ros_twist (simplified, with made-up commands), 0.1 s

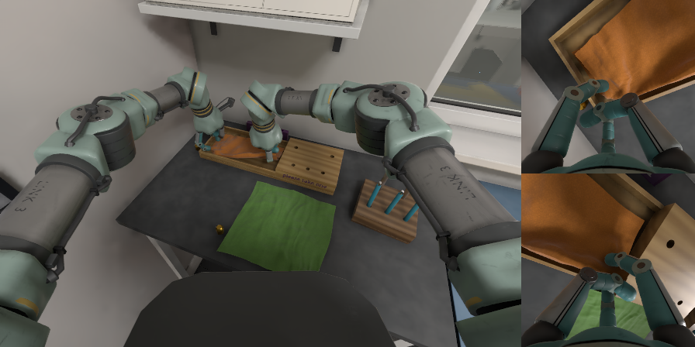R 660 -33 55, 27 -11 -96, -39 -92 0, 14, tips 0 28 101, 6 0 145, -10 5 147. L 732 139 54, 27 -11 -96, -38 -92 0, 36, tips 0 -28 103, 7 -4 147, -36 -20 147. Base. Head -1 47. Camera 107 0 566, 67 -1 -74, -1 -100 0

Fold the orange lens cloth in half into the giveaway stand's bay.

right_twist: {linear: {x: 0.000, y: 0.000, z: 0.000}, angular: {x: 0.00, y: 0.00, z: 0.00}}
right_gripper: {position: 0.016}
right_thumb: {thumb_x: 0.000, thumb_y: 0.001, thumb_z: 0.012}
right_index: {index_x: 0.033, index_y: 0.025, index_z: 0.024}
right_middle: {middle_x: -0.135, middle_y: 0.082, middle_z: 0.016}
left_twist: {linear: {x: 0.000, y: 0.000, z: 0.000}, angular: {x: 0.00, y: 0.00, z: 0.00}}
left_gripper: {position: 0.035}
left_thumb: {thumb_x: 0.000, thumb_y: 0.000, thumb_z: 0.000}
left_index: {index_x: 0.000, index_y: 0.000, index_z: 0.000}
left_middle: {middle_x: 0.000, middle_y: 0.000, middle_z: 0.000}
cmd_vel: {linear: {x: 0.000, y: 0.000}, angular: {z: 0.00}}
head: {pan: 0.00, tilt: 0.00}
